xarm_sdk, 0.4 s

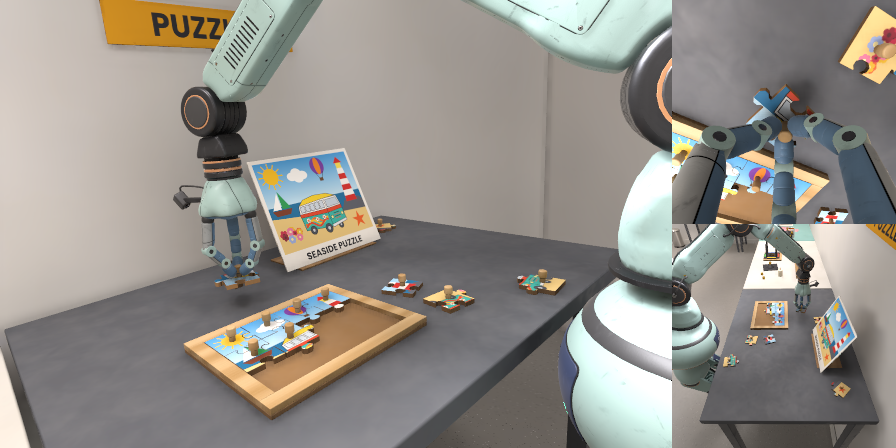R 562 19 68, 0 0 -100, -31 -95 0, 8, tips 0 -11 146, 11 6 146, -10 6 146. Base. Camera 52 515 292, 51 -83 -23, -86 -51 -8
arm.set_servo_cartesian([561.8, 19.0, 68.0, 179.8, 0.1, -18.0])
arm.set_gripper_position(47)
arm.move_thumb(0.0, -10.9, 146.3)
arm.move_index(11.1, 6.2, 146.1)
arm.move_middle(-10.5, 6.1, 146.5)
base.move(0.0, 0.0, 0.0)

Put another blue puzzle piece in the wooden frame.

arm.set_servo_cartesian([536.5, 23.3, 89.7, 180.1, 0.2, 14.1])
arm.set_gripper_position(0)
arm.move_thumb(0.0, -3.1, 142.5)
arm.move_index(1.0, 0.6, 140.7)
arm.move_middle(-0.3, -0.5, 140.9)
base.move(-0.1, 0.0, 0.0)
